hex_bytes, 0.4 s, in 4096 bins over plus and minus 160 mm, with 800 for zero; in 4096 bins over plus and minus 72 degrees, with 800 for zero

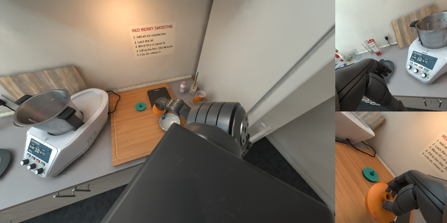R -53 570 451, -20 95 24, -60 -31 74, 15, tips 13 26 104, 20 54 105, 5 53 105, -8 34 48, -18 34 44. L -635 340 -90, 19 97 16, 75 -4 -66, 78, tips 12 6 105, 17 -85 105, 3 -85 105, -11 -85 102, -24 -85 87. Base. Head -57 54. Camera 692, 0 80 59, 100 0 0

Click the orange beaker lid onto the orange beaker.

3867556E28017C78BCFE98008008008008008008008008007F480B7F57FD80C7F480680180080080080008B800800800800800800800800800800800800800800800800800800800800
